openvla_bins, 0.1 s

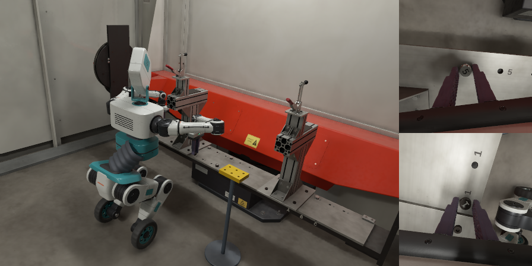R -32 138 2160, -7 91 41, -60 29 -75, 30. L -334 -84 2602, -7 91 41, 88 25 -41, 29. Base. Camera 1043, 7 -91 -41

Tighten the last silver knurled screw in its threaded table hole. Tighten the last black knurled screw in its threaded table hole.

128 126 127 131 86 110 59 128 126 127 132 86 109 59 128 128 128
